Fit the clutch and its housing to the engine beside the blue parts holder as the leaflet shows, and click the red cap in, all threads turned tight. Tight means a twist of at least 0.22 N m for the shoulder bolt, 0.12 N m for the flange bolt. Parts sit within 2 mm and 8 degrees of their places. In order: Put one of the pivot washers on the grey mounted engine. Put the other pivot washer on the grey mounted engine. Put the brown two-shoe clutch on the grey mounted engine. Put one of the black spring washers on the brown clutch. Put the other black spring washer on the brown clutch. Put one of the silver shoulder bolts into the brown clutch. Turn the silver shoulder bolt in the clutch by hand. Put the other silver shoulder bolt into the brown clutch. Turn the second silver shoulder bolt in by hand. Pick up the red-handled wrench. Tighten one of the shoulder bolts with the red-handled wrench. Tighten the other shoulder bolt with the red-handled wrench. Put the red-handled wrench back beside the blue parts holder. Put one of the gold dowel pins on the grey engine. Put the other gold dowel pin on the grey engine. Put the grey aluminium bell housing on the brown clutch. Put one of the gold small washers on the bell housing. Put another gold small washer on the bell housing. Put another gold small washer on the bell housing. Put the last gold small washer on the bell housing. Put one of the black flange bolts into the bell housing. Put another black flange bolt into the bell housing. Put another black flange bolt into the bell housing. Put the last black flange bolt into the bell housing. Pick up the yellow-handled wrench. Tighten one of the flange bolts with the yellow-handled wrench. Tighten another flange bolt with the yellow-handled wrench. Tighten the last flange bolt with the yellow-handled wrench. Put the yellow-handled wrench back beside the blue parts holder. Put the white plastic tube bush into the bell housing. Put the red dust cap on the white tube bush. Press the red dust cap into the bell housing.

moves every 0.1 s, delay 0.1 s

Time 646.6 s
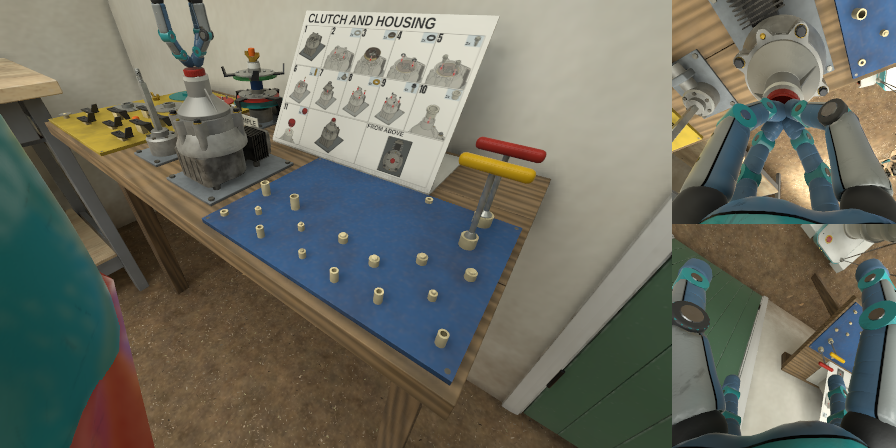C537 R600451233500600499432501573126t500427623i572500623m500572623r428500623e606425166 L444523379500600500595500469010t500512622i508500622m500489622r492500622e397450326 E547537

L500468477
L500471465t500506500
L501474461e484490477
L501478463r499500500
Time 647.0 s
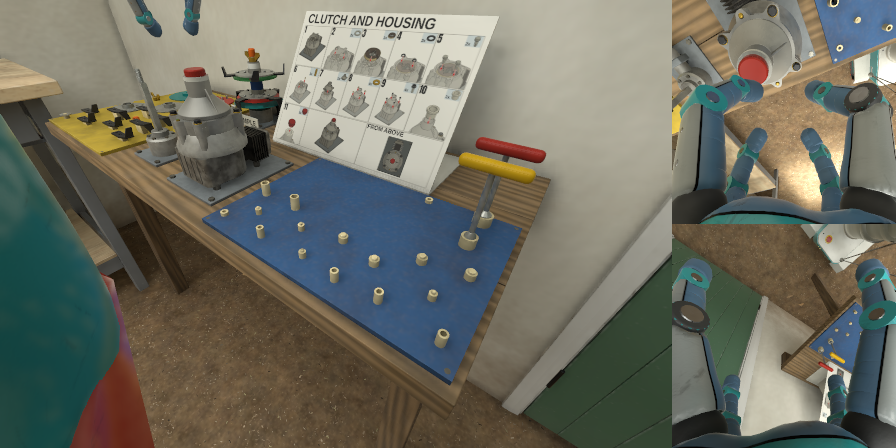C537 R600451233500600499432501573126t500427623i572500623m500572623r428500623e606425166 L444510368500600500595500469049t500531623i531500623m500469623r469500623e393445319 E547537

L501484472
L500490482
L500494491
hold
